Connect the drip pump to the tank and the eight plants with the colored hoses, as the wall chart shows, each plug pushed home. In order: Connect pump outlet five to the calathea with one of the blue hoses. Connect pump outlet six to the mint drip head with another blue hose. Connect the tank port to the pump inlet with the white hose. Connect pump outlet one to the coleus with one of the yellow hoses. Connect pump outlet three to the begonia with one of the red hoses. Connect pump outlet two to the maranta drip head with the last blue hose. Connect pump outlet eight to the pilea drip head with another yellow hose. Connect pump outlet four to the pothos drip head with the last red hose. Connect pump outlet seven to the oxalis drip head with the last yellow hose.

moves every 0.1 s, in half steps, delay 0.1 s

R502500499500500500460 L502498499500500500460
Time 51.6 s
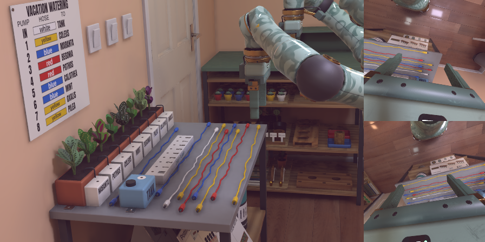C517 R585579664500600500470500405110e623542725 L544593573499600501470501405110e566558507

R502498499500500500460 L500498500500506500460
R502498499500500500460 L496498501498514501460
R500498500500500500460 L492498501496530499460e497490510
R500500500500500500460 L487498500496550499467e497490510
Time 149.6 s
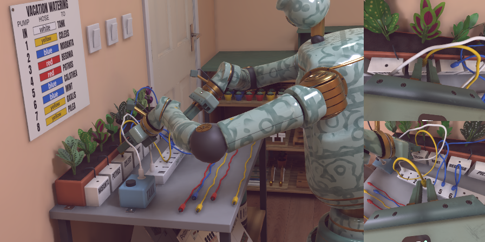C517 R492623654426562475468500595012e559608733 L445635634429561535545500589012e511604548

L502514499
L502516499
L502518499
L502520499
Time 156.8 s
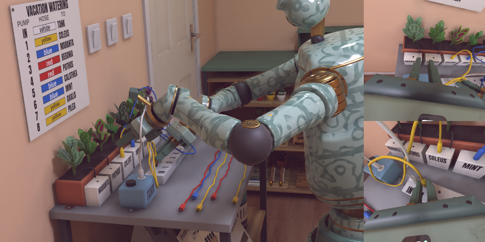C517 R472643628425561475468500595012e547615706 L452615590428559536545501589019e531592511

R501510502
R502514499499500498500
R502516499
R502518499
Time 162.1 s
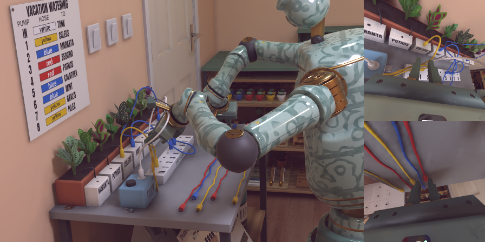C517 R533648716516579560403500526019e561582741 L469622616439559554538462584019e525599519

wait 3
L509502495497500499500
L518504492494502495500
R501498502 L535508485490506488500
L548510478487508485500
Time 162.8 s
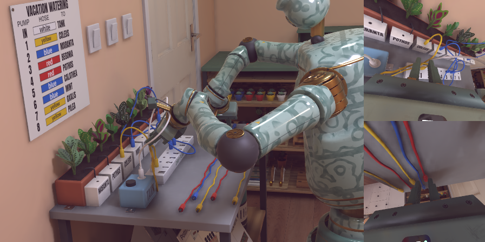C517 R533648716516579560403500526019e561582741 L471622615440561553538463585019e525598518

L559514473482508483500
L564516471479510481500
L564516471477516480500
L564516469475522481500
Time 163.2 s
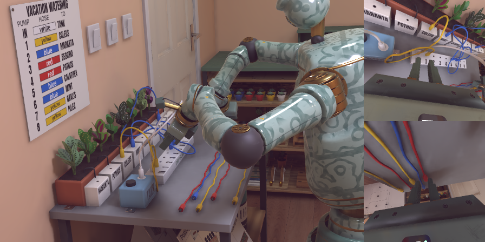C517 R533648716516579560403500526019e561582741 L483626609453575547540470587019e528594514

L561514468471528482500
L559512469468534485500
L557510469466538486500
L555510468464540486500
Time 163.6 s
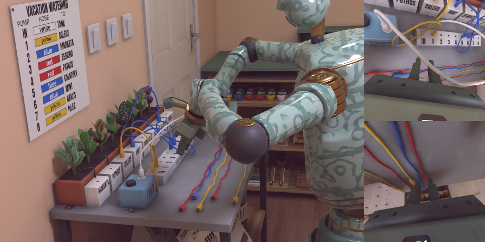C517 R533648716516578560403500526019e561582741 L494628604469586540552481583019e529591513

L554510466464540486500
L554510466466540486500
L551508469469536487500
L543506471471532488500
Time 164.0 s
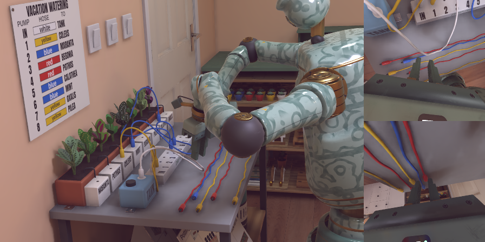C517 R533648716516578560403500526019e561582741 L507631596489597521575494566019e527587515

L531504480477524493500
L520502485486516494500
L510500493492508496500
L505500496
